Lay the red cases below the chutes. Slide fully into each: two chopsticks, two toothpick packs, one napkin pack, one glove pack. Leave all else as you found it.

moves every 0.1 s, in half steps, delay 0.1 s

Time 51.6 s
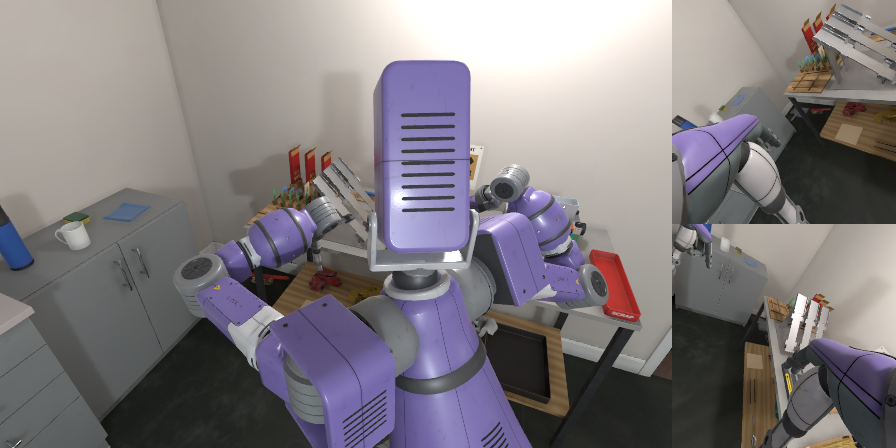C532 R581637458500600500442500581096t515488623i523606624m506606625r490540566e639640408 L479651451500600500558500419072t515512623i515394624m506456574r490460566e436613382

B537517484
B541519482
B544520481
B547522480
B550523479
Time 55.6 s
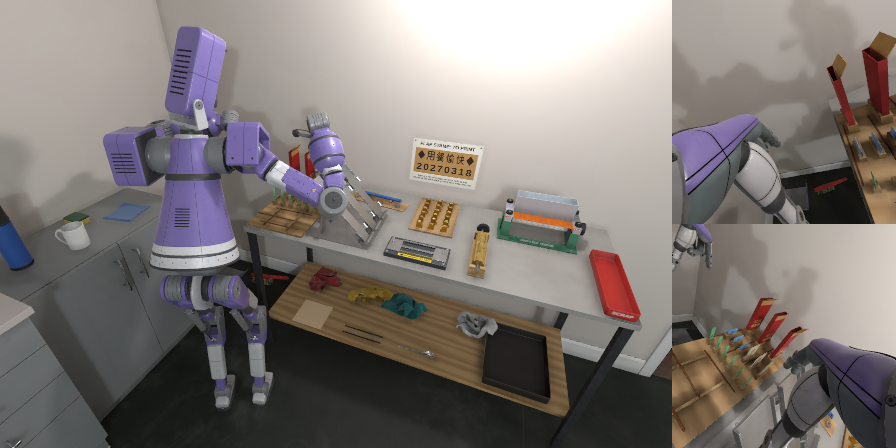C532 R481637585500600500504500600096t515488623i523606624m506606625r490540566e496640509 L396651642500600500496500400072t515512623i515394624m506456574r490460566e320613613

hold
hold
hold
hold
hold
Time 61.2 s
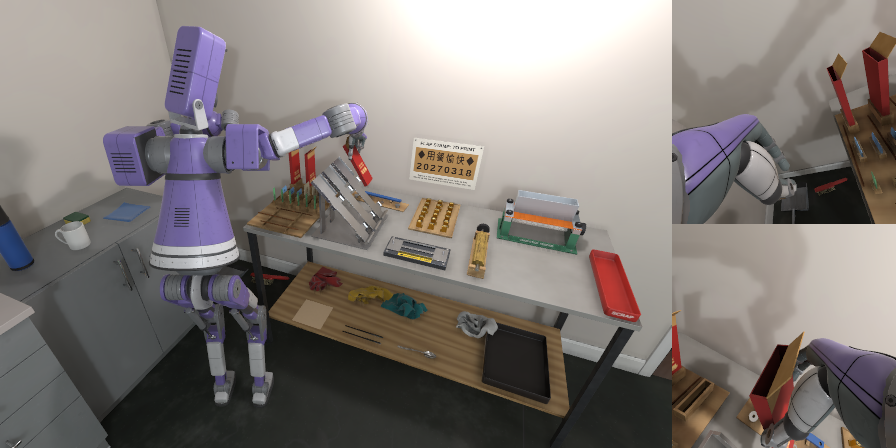C532 R519650645488599506540499592073t515503625i523592626m506591626r490543556e502583547 L396651642500600500496500400005t515468624i516439625m506456574r490460566e320613614

R502516404494500488500e490458432
R494520394494500492500t500507500i500497500m500494499e478440434
R490522388496500494500e468434442
R488526386496500496500e464438448
R488524390496500496500
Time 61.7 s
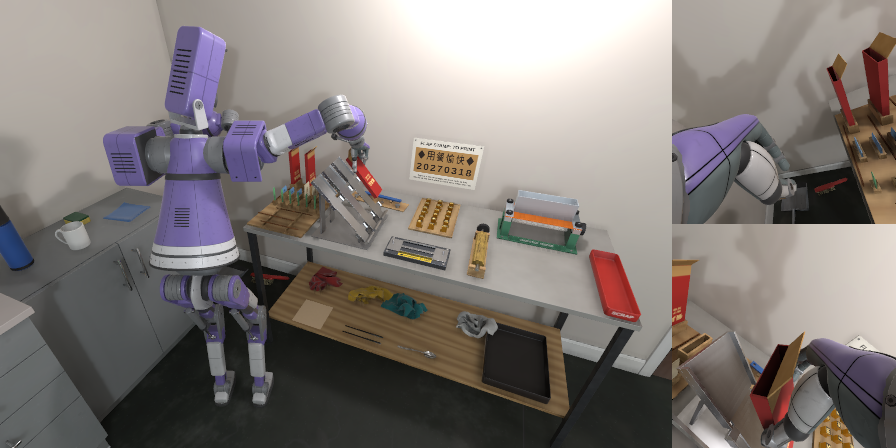C532 R523655615503600500540499592072t515503625i523591626m506590625r490543556e499571528 L396651642500600500496500400005t515468624i516439625m506456574r490460566e320613614

R488524392496500496500
R486524392496500496500
R486524390496500496500
R488524394496500498500
R488524400496500498500
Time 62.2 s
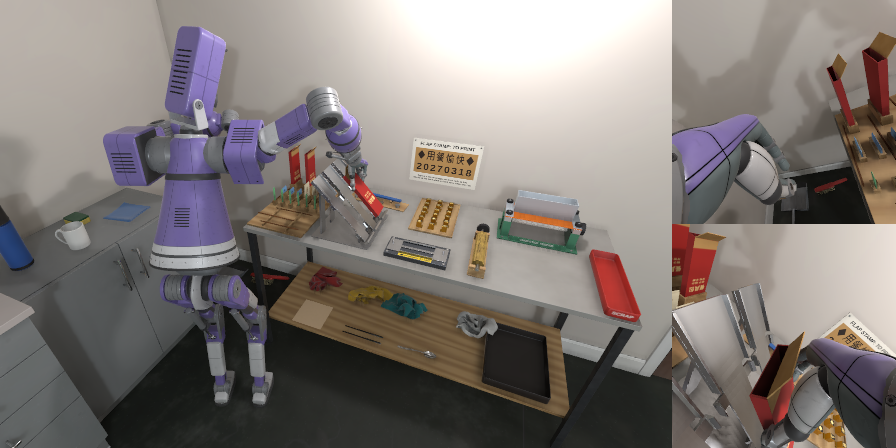C532 R520660588507600499539499592072t515503625i523591625m506590625r490543556e491564510 L396651642500600500496500400005t515468624i516439625m506456574r490460566e320613614

R490520418496500496500
R492514442
R496508466
hold
hold
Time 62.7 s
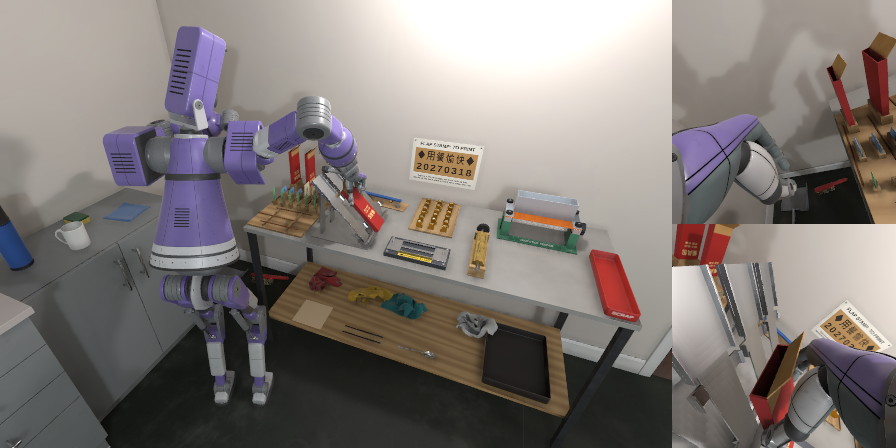C532 R518665566509600497539499592072t515503625i523591625m506590625r490543556e484566495 L396651642500600500496500400005t515468624i516439625m506456574r490460566e320613614

R502500500
hold
R498504500
R488518506498502500500
R476532510496502500500
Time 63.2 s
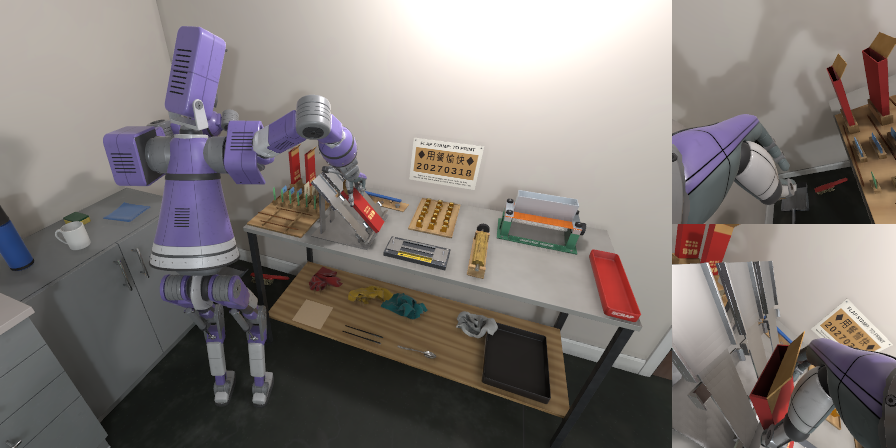C532 R518665565509600496539500592072t515503625i523591625m506590625r490543556e484566495 L396651642500600500496500400005t515468624i516439625m506456574r490460566e320613614

R468542514496502500500
R466546516496502498500
R474536514
R478526510498500500500
R482522506
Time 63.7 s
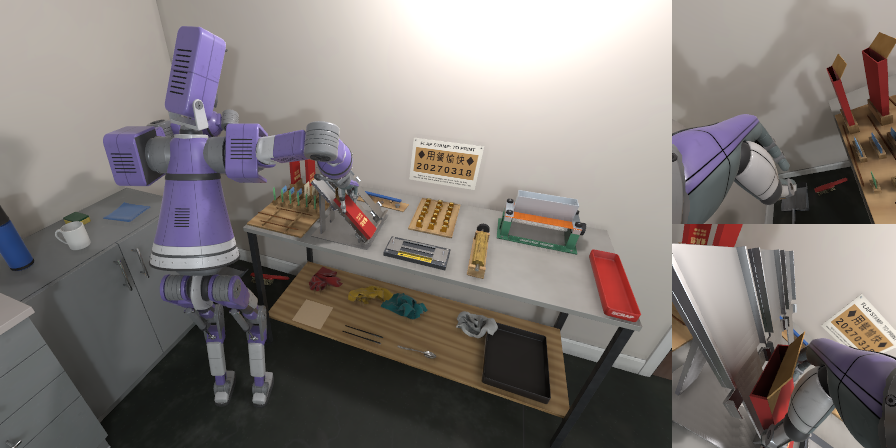C532 R510676569510599493541502591072t515503625i523591625m506590625r490543556e490582490 L396651642500600500496500400005t515468624i516439625m506456574r490460566e320613614

R484518506t500505500i500499500m500497500
R492510504t500501500i500499500m500499500
R498506502t500499500i500501500m500501500
Rt500499500i500502500m500501500
Rt500498500i500503500m500502500
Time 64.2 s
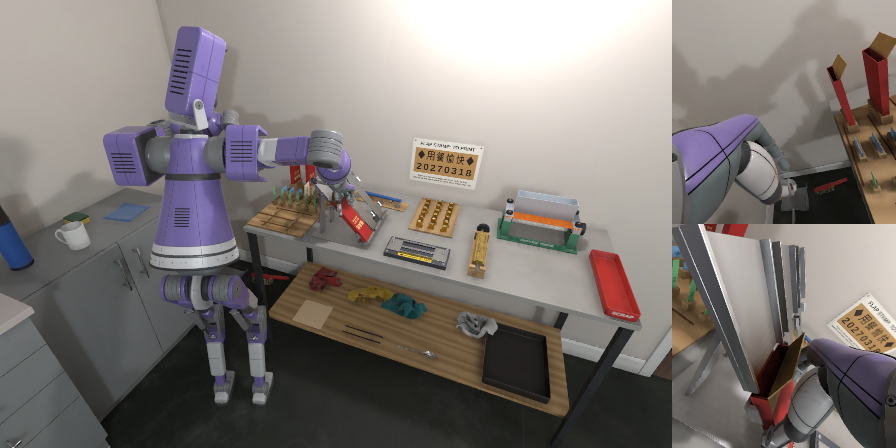C532 R507680570510599493541503591074t515502624i523591625m506591625r490543556e492586491 L396651642500600500496500400005t515468624i516439625m506456574r490460566e320613614

Rt500498500i500503500m500503500
Rt500495500i500505500m500506500r500499502
Rr500499505
Rt500497500r500499506
R502494498i500501500r500499506
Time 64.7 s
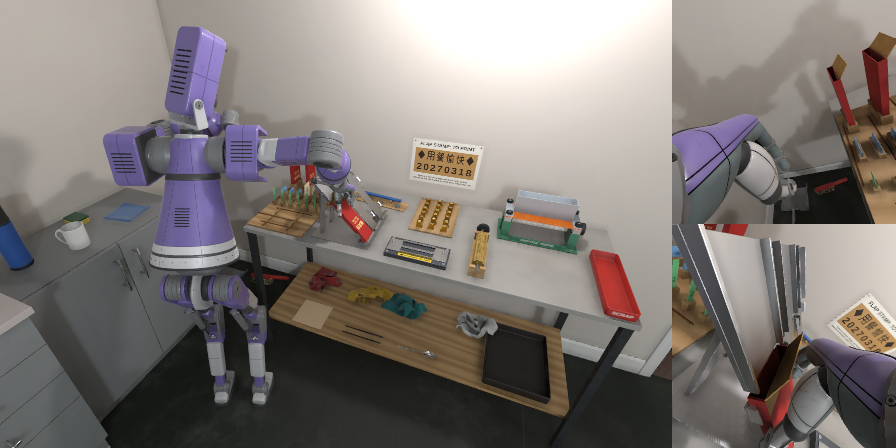C532 R507680570510599493541503591085t515497624i523597625m506597625r490542558e492586491 L396651642500600500496500400005t515468624i516439625m506456574r490460566e320613614

R508476494r500499505
R516454496
R520436508r500500502e480438512
R520430530500500502500r500500501e488438530
R512434566502500506500
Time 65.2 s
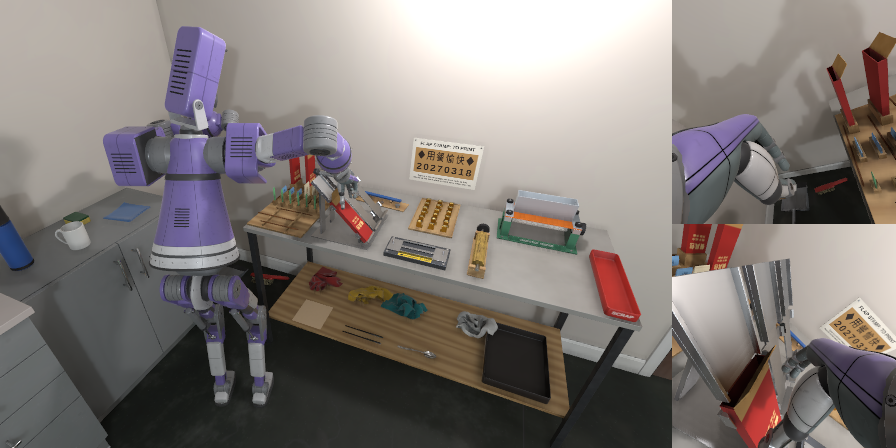C532 R511669571509599493541503591087t515495624i524598625m506598625r490541565e489577492 L396651642500600500496500400005t515468624i516439625m506456574r490460566e320613614

R506444594502500506500
R502450606502500506500
R500448606504500508500
R500448606504500508500e536528554
R500448606504500506500e540544558
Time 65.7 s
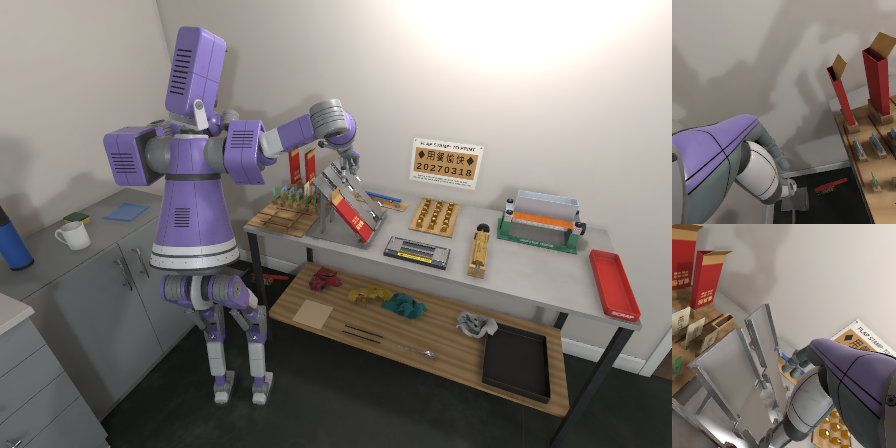C532 R512653597503600494541504591087t515495624i523598625m506598625r490540566e494570509 L396651642500600500496500400005t515468624i516439625m506456574r490460566e320613614

R500448608504502506500
R498452606504502508500
R490466594504500510500
R486476582506500510500
R484484574506500512500
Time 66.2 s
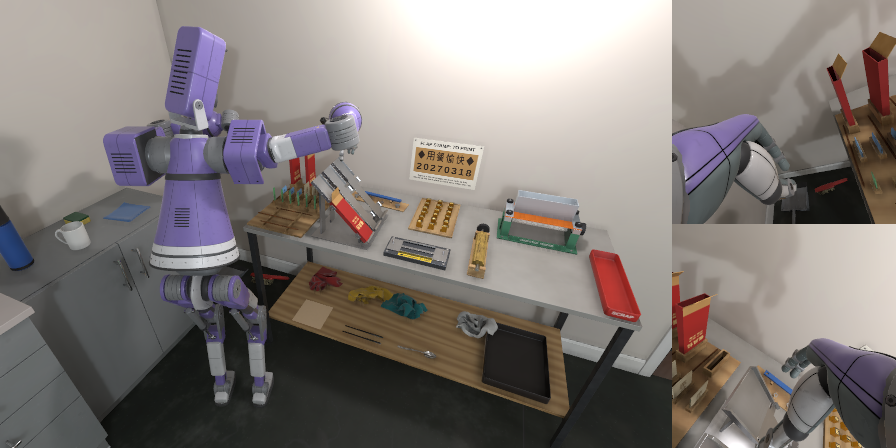C532 R509642625494600496541506591087t515495624i523598625m506598625r490540566e504586527 L396651642500600500496500400005t515468624i516439625m506456574r490460566e320613614

R482496564506502514500e510656576
R478508558506502516500
R472506560506500516500
R460518566508502520500
R446534574510502528500
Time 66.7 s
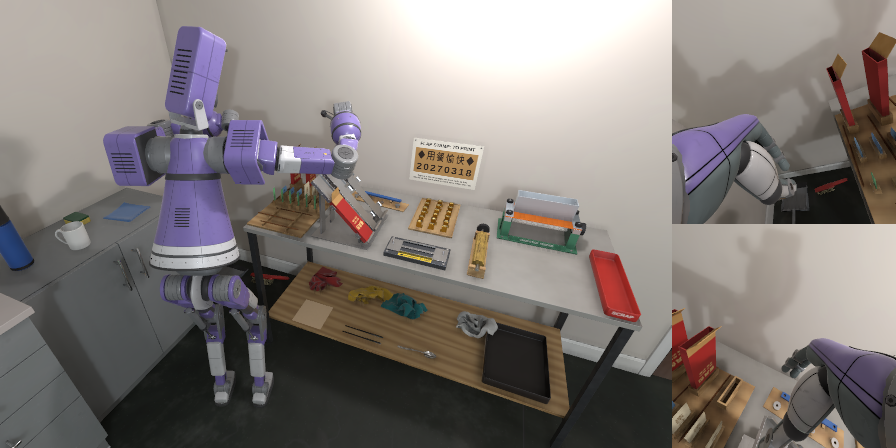C532 R503642642478598501541508591087t515495624i523598625m506598625r490540566e505619547 L396651642500600500496500400005t515468624i516439625m506456574r490460566e320613614

R436548578512502534500
R432554580512504538500
R436554576512504536500
R442548568512502532500
R450542554510502528500
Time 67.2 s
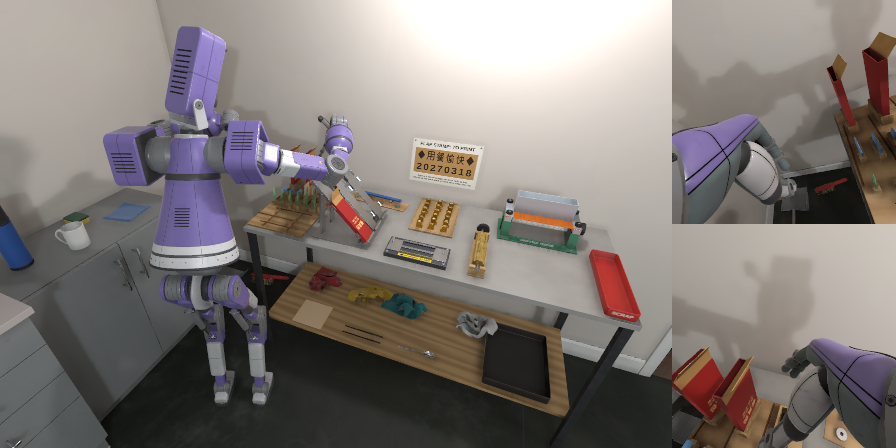C532 R484655663448585511540513591087t515495624i523598625m506598625r490540566e495635563 L396651642500600500496500400005t515468624i516439625m506456574r490460566e320613614

R466530538506502520500
R480518524504502512500
R492506510
hold
hold
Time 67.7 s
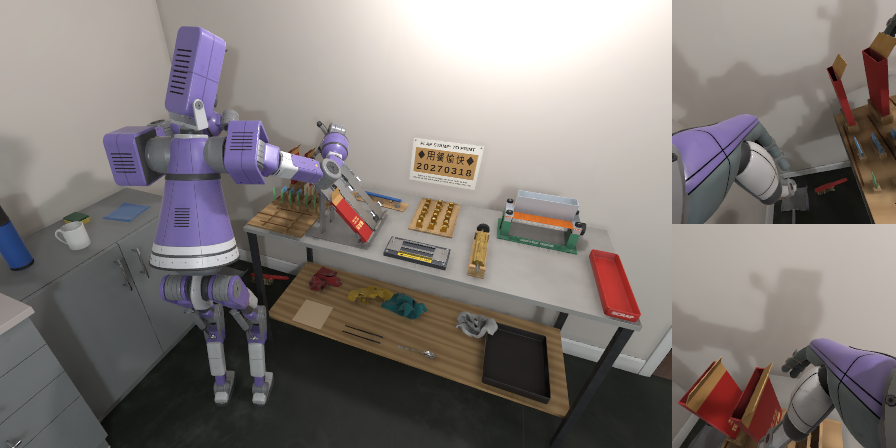C532 R477660671438577515539514591087t515495624i523598625m506598625r490540566e489641569 L396651642500600500496500400005t515468624i516439625m506456574r490460566e320613614

hold
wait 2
Re514484492
Re526466488
Re528458486
Re524458488
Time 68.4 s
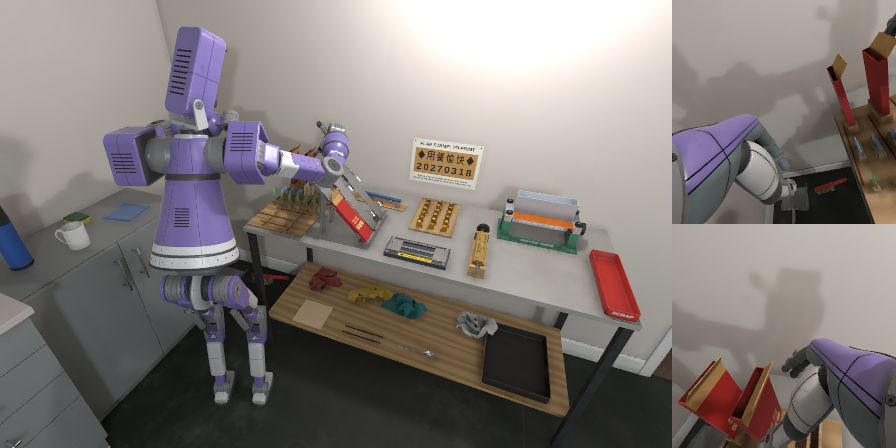C532 R477661671438577515539514591087t515495624i523598625m506598625r490540566e492638568 L396651642500600500496500400005t515468624i516439625m506456574r490460566e320613614

Re520458490
Re516460494
Re514462494
Re512464496
Re510464498
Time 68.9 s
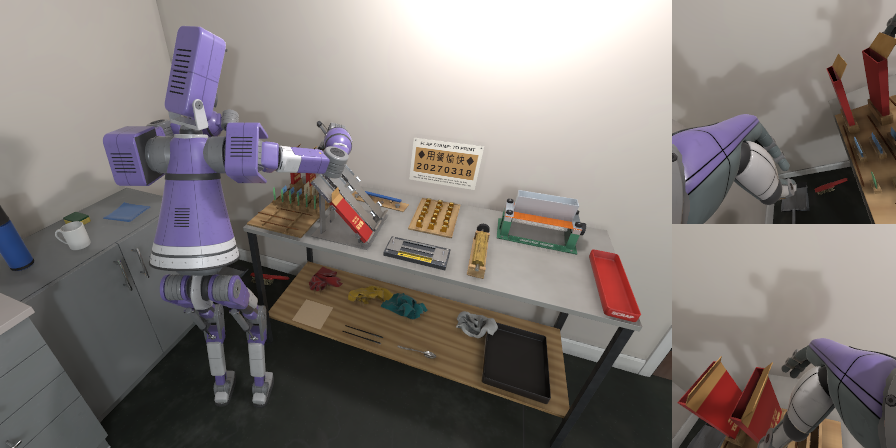C532 R477660671438577515539514591087t515495624i523598625m506598625r490540566e497627566 L396651642500600500496500400005t515468624i516439625m506456574r490460566e320613614

Re508466498
Re506472500
Re506470500
Re504468502
Re502470502
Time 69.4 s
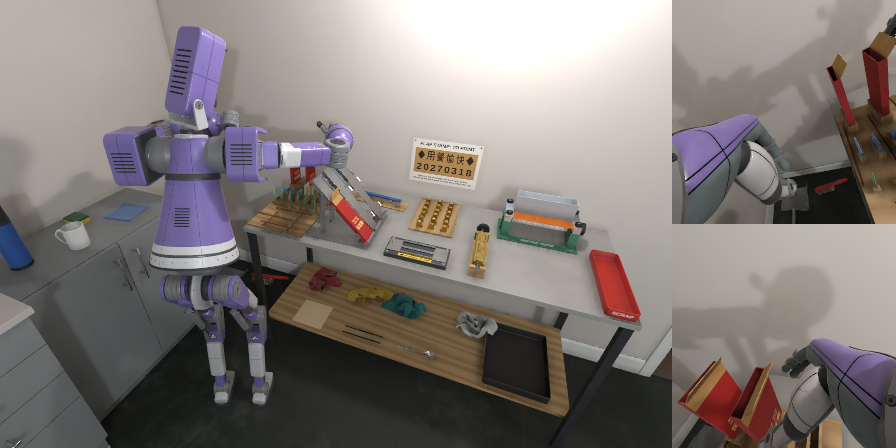C532 R477661671438577515539514591087t515495624i523598625m506598625r490540566e499617566 L396651642500600500496500400005t515468624i516439625m506456574r490460566e320613614

Re502472502
Re502472500
Re500472504
hold
hold
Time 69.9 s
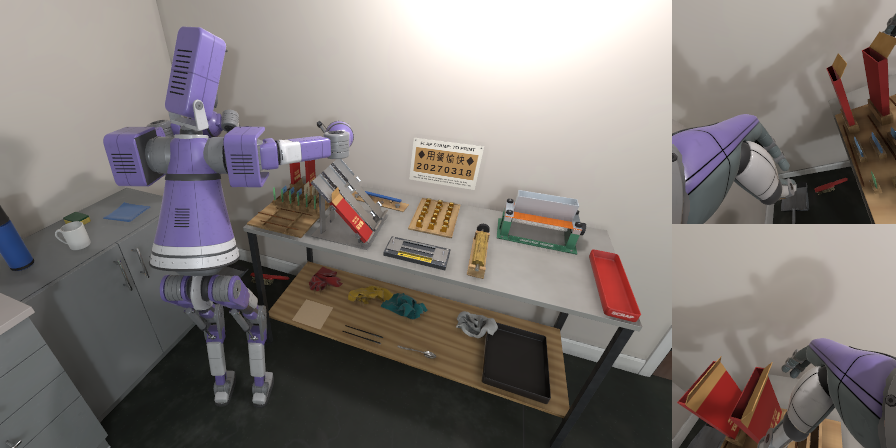C532 R477660671438577515539514591087t515495624i523598625m506598625r490540566e500610567 L396651642500600500496500400005t515468624i516439625m506456574r490460566e320613614

hold
hold
R488516506
R474534512
R466548516
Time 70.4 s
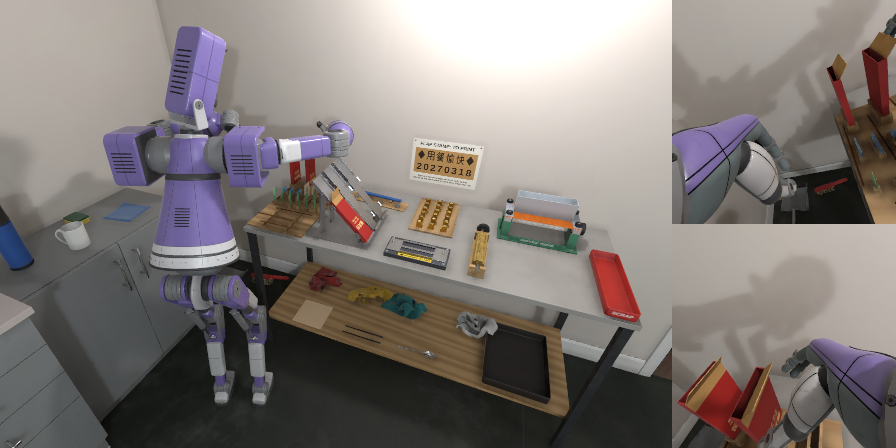C532 R476662671438577515539514591087t515495624i523598625m506598625r490540566e499610568 L396651642500600500496500400005t515468624i516439625m506456574r490460566e320613614

R462554518
R466548516e484508528
R474534512502502498500t500503500i500497500m500497500e488504522
R484518506t500509500i500492500m500491500
R494510502500500500500t500502500i500499500m500499500
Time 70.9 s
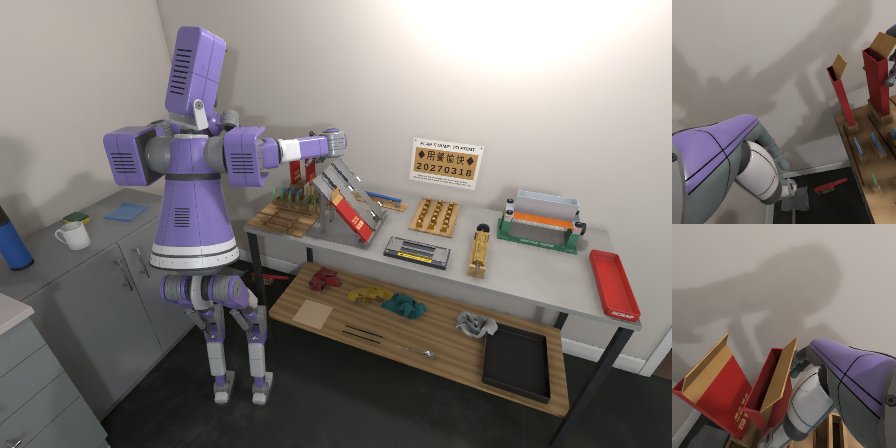C532 R467674675438577515540514591086t515496624i523597625m506597625r490540566e495613574 L396651642500600500496500400005t515468624i516439625m506456574r490460566e320613614

Rt500506500i500498500m500497500r500500499
R500500500t500508501i500497501m500496500r500500497
Rt500509500i500495500m500494500
R500496500i500496500m500494500r500500497
R500480498508500498500t500507500r500500497
